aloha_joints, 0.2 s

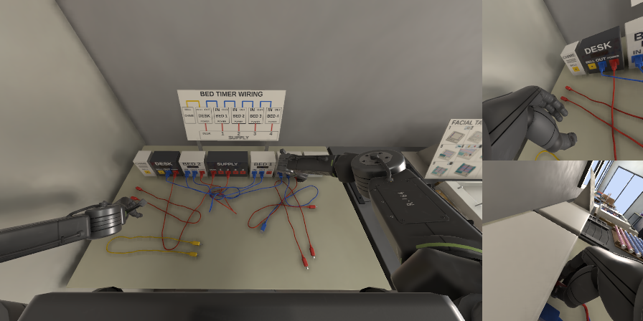R joints 72 25 -119 66 50 -73 159, 584 -271 47, 29 1 -96, 4 -100 0, 7, tips 12 28 104, 17 48 107, 2 47 106, -11 42 102, -24 41 92. L joints 82 87 -128 131 13 -64 124, 359 380 133, 10 -10 -99, -71 -71 0, 28, tips 13 -19 104, 17 -60 105, 3 -59 105, -11 -60 102, -23 -62 91. Torso joints 839. Base. Head 0 50. Camera 126 1 704, 64 0 -77, 0 -100 0
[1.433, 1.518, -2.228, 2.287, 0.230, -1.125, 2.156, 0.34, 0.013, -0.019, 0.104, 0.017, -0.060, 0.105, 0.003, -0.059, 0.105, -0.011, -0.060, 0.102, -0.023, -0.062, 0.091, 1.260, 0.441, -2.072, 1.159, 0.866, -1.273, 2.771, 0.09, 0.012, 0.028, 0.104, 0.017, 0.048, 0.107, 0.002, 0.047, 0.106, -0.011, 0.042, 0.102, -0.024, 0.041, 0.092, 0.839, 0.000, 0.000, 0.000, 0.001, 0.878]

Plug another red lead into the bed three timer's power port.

[1.433, 1.516, -2.227, 2.284, 0.232, -1.124, 2.155, 0.34, 0.013, -0.019, 0.104, 0.017, -0.060, 0.105, 0.003, -0.059, 0.105, -0.011, -0.060, 0.102, -0.023, -0.062, 0.091, 1.259, 0.441, -2.070, 1.160, 0.871, -1.278, 2.763, 0.00, 0.015, 0.049, 0.096, 0.017, 0.038, 0.103, 0.003, 0.044, 0.103, -0.011, 0.046, 0.102, -0.026, 0.048, 0.093, 0.839, 0.000, 0.000, 0.000, 0.000, 0.878]
